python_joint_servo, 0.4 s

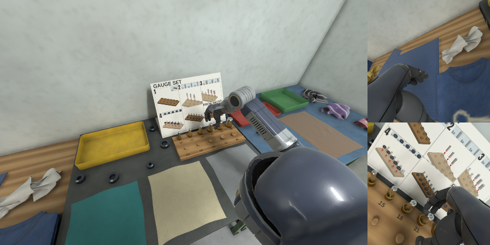R joints 89 65 -70 100 60 -76 11, 456 -458 133, 1 0 -100, 98 -17 1, 51, tips 15 14 124, 24 80 125, 6 80 125, -10 41 66, -21 39 60. L joints 92 64 -48 114 66 -101 12, 371 441 222, 0 0 -100, -98 -21 0, 96, tips 15 12 123, 21 -106 124, 4 -106 125, -13 -107 122, -28 -104 102. Torso joints 571. Base. Head -34 41. Camera 101 -47 600, 62 -42 -66, -56 -83 0
right.servo_j([1.555, 1.130, -1.215, 1.742, 1.042, -1.322, 0.190])
right.gripper.move(0.051)
right.move_thumb(0.015, 0.014, 0.124)
right.move_index(0.024, 0.080, 0.125)
right.move_middle(0.006, 0.080, 0.125)
right.move_ring(-0.010, 0.041, 0.066)
right.move_little(-0.021, 0.039, 0.060)
left.servo_j([1.603, 1.119, -0.835, 1.985, 1.151, -1.761, 0.218])
left.gripper.move(0.096)
left.move_thumb(0.015, 0.012, 0.123)
left.move_index(0.021, -0.106, 0.124)
left.move_middle(0.004, -0.106, 0.125)
left.move_ring(-0.013, -0.107, 0.122)
left.move_little(-0.028, -0.104, 0.102)
torso.move(0.571)
base.move(0.000, 0.000, 0.000)
head.move(-0.597, 0.723)

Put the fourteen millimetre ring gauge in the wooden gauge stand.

right.servo_j([1.477, 1.094, -1.251, 1.876, 0.959, -1.368, 0.339])
right.gripper.move(0.050)
right.move_thumb(0.015, 0.015, 0.124)
left.servo_j([1.604, 1.117, -0.837, 1.985, 1.149, -1.760, 0.216])
torso.move(0.572)
